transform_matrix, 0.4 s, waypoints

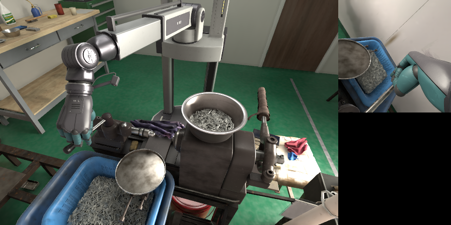R 861 -117 252, 5 -14 -99, 94 34 0, 0, tips 21 45 80, 18 50 119, 6 37 87, -9 31 78, -20 32 71. Camera 1112 196 641, -73 -21 -66, -26 96 -1
matrix: -0.340 0.939 0.053 0.861 0.929 0.344 -0.135 -0.117 -0.145 0.004 -0.989 0.252; gripper: 0.000; thumb: 0.021 0.045 0.080; index: 0.018 0.050 0.119; middle: 0.006 0.037 0.087; ring: -0.009 0.031 0.078; little: -0.020 0.032 0.071

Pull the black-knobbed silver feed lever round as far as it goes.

matrix: -0.351 0.935 0.055 0.860 0.925 0.355 -0.135 -0.123 -0.146 0.004 -0.989 0.252; thumb: 0.022 0.045 0.080; index: 0.018 0.049 0.119
